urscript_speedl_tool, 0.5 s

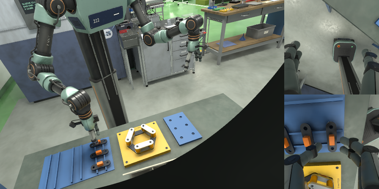R -315 617 545, 0 100 0, -28 0 96, 37, tips 0 -29 146, 12 25 146, -12 25 147. L 240 470 915, 0 100 0, -67 0 -74, 126, tips 0 75 145, 12 -74 147, -12 -74 147. Base. Camera 680, -8 58 81, 99 14 0

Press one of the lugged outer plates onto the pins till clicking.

speedl(in_tool([0.002, 0.001, 0.001, 0.00, 0.00, 0.00]), a=5) # right
rq_move(191) # right
set_thumb([0.000, 0.009, -0.001]) # right
set_index([0.000, -0.005, -0.001]) # right
set_middle([0.000, -0.004, -0.001]) # right
speedl(in_tool([0.000, 0.000, 0.000, 0.00, 0.00, 0.00]), a=5) # left
rq_move(0) # left
set_thumb([0.000, 0.000, 0.000]) # left
set_index([0.000, 0.000, 0.000]) # left
set_middle([0.000, 0.000, 0.000]) # left
set_base([0.000, 0.000, 0.000])
